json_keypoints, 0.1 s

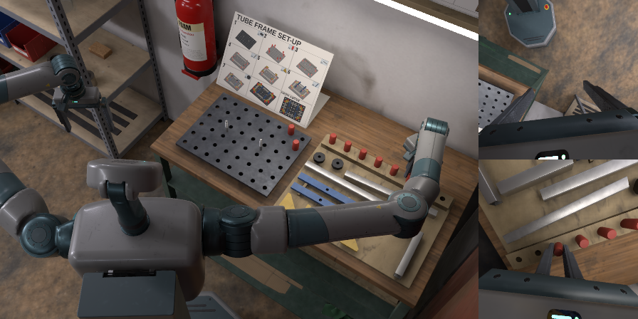R 410 -826 58, 0 0 -100, 90 43 0, 23. L 524 236 238, 0 0 -100, 0 100 0, 128. Base. Camera -490 -259 1510, 57 1 -82, -2 -100 -2
{"right": {"points": [410.6, -826.5, 177.8, 390.8, -835.5, 57.8, 429.8, -816.8, 57.8]}, "left": {"points": [524.6, 235.6, 357.6, 524.3, 309.7, 237.6, 524.4, 161.7, 237.5]}, "base": [0.0, 0.0, 0.000]}

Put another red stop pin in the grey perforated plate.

{"right": {"points": [410.5, -826.7, 191.1, 401.3, -830.7, 71.1, 419.3, -822.1, 71.1]}, "left": {"points": [524.5, 235.7, 357.6, 524.3, 309.7, 237.6, 524.4, 161.7, 237.6]}}
